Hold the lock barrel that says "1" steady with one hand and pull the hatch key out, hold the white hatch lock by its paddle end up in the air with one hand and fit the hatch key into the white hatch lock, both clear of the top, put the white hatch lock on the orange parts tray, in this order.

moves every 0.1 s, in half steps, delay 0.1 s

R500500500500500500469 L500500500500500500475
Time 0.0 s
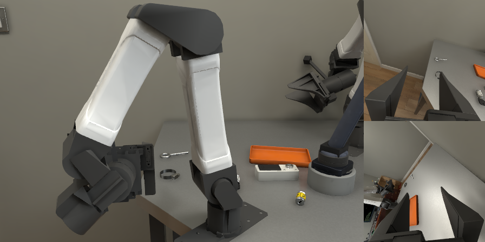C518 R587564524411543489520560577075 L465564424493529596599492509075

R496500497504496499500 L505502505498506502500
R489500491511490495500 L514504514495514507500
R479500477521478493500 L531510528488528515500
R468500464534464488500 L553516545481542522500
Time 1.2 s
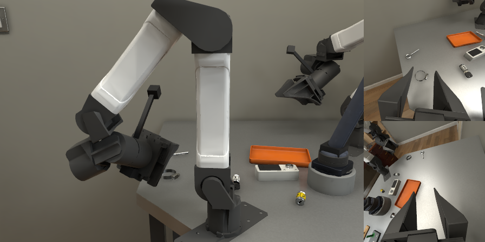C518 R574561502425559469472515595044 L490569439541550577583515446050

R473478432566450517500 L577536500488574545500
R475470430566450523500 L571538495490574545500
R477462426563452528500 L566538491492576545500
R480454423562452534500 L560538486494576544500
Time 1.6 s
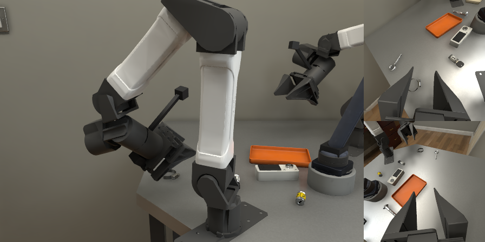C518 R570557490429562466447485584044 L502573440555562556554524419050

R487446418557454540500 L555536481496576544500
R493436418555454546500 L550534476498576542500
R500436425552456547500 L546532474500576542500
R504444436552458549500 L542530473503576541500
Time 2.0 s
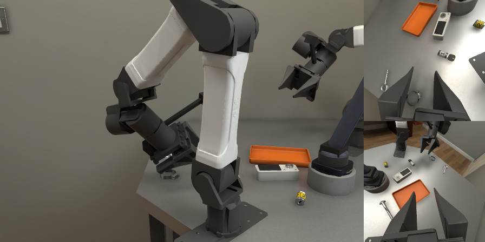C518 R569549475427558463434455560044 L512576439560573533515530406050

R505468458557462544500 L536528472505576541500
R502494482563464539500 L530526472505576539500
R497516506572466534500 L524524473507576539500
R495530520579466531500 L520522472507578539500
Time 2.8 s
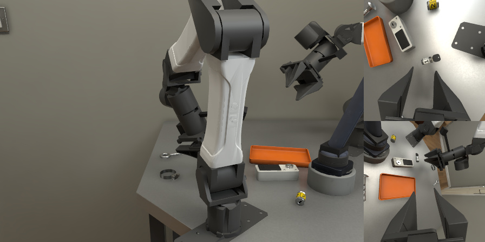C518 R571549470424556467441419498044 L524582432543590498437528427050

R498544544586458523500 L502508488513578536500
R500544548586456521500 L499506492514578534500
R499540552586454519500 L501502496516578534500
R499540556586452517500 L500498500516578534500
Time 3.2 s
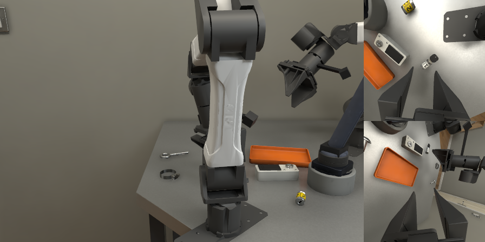C518 R571556475425560473452422459044 L527582430526596491412520458050

R498538560587452515500 L500494502518578533500
R498536564585450513500 L497492504518574533500
R497532566585450511500 L495492505514564528500
R495528570583448511500 L493492505511552524500
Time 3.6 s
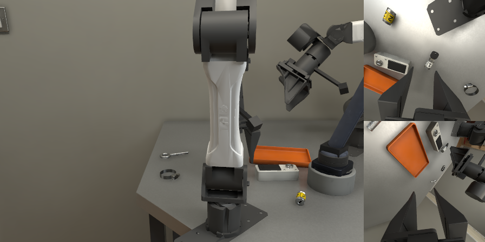C518 R571561482427565480469441425044 L529582430510599493401509496050

R495526570584448509500 L491494505508536517500
R495522572582446507500
R495520572582444505500
R494516576580444505500
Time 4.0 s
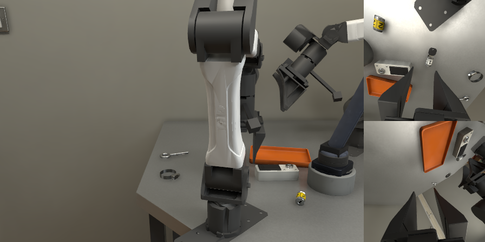C518 R571566490429569486490470405044 L529581431501600496401502513050

R492514576578444502500
R490510573574444502500
R490504563566450501500
R491500549552460501500
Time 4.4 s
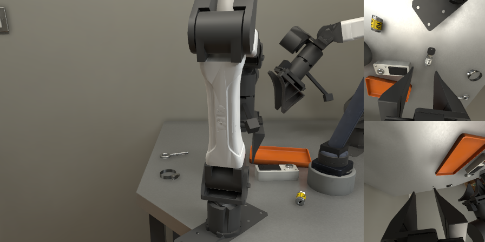C518 R571569499432573492514502401044 L529581431500600497401501514050

R493496535538472501500
hold
hold
hold
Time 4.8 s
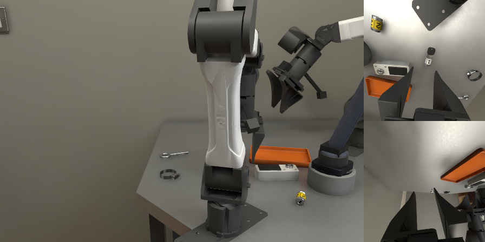C518 R571569504433574496527519406044 L529581431500600497401501514050

hold
hold
hold
L494510501
L492526501500506500500
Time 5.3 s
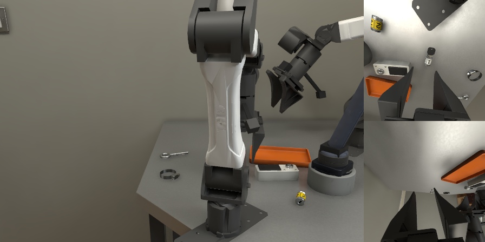C518 R571569504433574496528520406044 L529581431500600497401501514050

L488548498498508500500
L488564500498510500500
L491568505500510498500
L496562512
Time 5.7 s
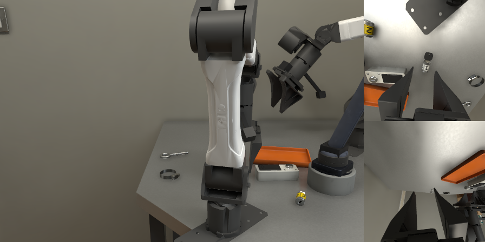C518 R571569504433574496528520406044 L527587429499600493401501516050

L500548516
L502534516
hold
hold
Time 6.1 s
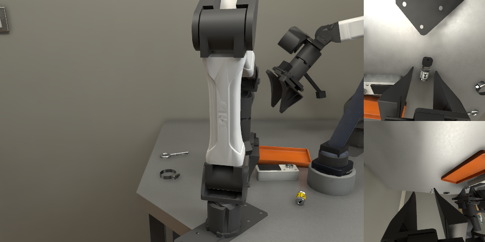C518 R571569504433574496528520406044 L526594429500600493402501518050

L501506508
hold
R495496505504498503500 L499504504500502498460
R494494501510492503500 L499502504500502500460
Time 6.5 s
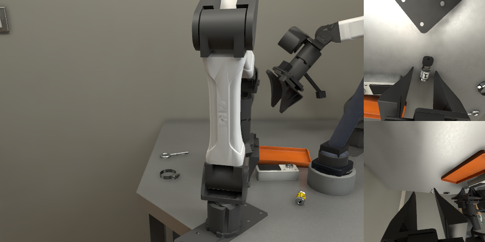C518 R571569504433574496528520406044 L526595430500600494402501518049

R488490496516484504500 L499502504500502500461
R483484488527470508500
R480480481539458509500
R477476475549448512500
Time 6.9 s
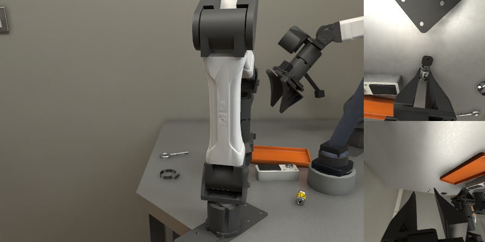C518 R570568502432573494535526410044 L526595430500600494402501518018

R477474473555442513500
R476472471559440514500 L500498502
R476468471560440516500 L500490500
R476466467560440518500 L502472500500498498500
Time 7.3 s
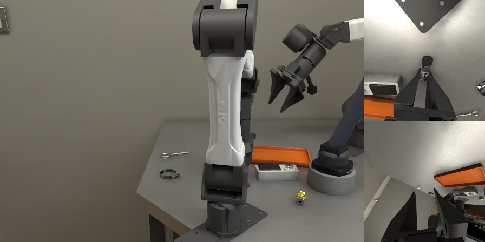C518 R567564496430571491556546431044 L526595430500600494402501518018

R477462463560440520500 L506454503500494498500
R477460459560440522500 L515446508501482494500
R477456457559440524500 L524448513502466488500
R480452453559440526500 L537462525502448482500
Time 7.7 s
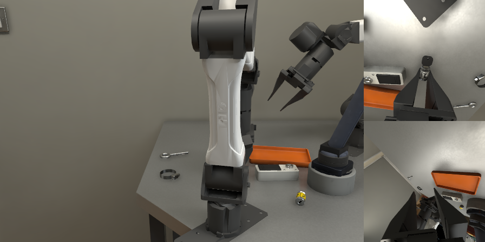C518 R564560488428568486567565465044 L527589433502600497401502516018

R482450449559440528500 L549474541505434474500
R487448446559440530500 L557480554506424471500
R489450444558442532500 L562482567506418467500
R491454446554446531500 L561478577507416463500
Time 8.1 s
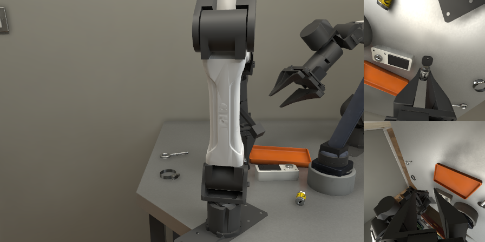C518 R563554479425563480564577503044 L532585437511599501401511489018

R486462450550452531500 L560474583507414461500
R475480458539464525500 L555468586505416458500
R464498467528476520500 L551462589504416456500
R459508474 L546456593502416454500
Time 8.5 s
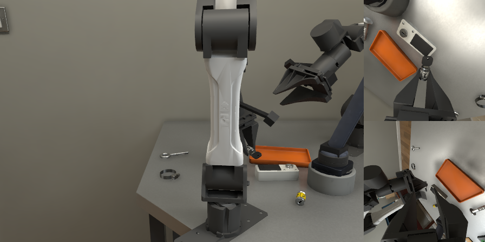C518 R562550471424559474551580533044 L539582447525596511415527454018

R460508483509492511500 L544448597498418451500
R469500488 L540442598497420449500
L533436599495422447500
R487490494 L526434594495426445500
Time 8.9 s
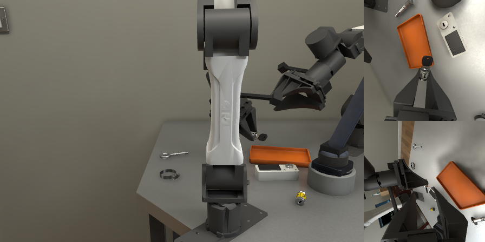C518 R558553469423559475547579540044 L543576460537590522444540428018

L521434587493432447500
L517442573494444453500
L513452556495458463500
L511466538
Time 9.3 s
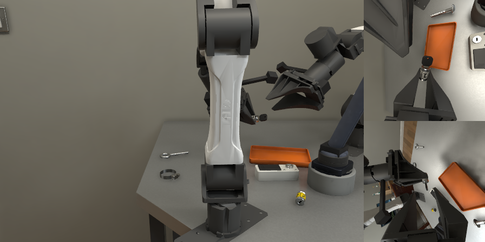C518 R557553468422558474546580540044 L545569470547582532478546414018

hold
L508484515500492488500
hold
hold
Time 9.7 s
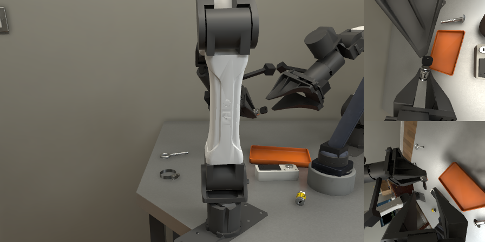C518 R557553468422557474546580540044 L546566473550579535488546412018

hold
L503492506503498496500
L503494506
hold
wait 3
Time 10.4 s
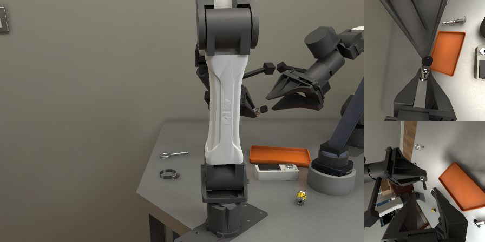C518 R557553468422558474546580540044 L546566474550579536490546412018

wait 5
R492498499504500503478
R486500498508498501500
R480506495512498500500
R473508494516498498500
R471510494514498500500
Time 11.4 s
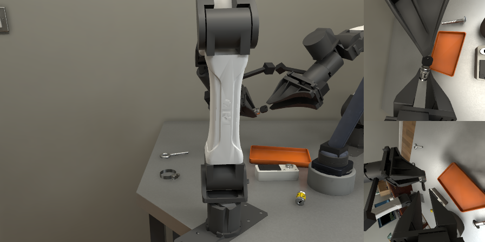C518 R556554468424560475547578542022 L546566474550579536490546412018

R472508496512498502500
R478504497
R482498498
hold
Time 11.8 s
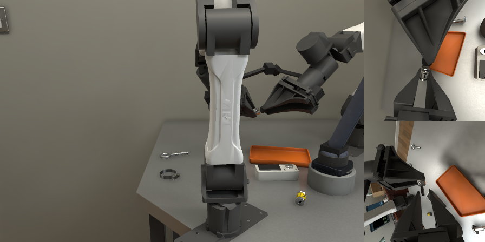C518 R553557467426563478549574547022 L546566474550579536490546412018

R490494499501500504500
hold
hold
hold
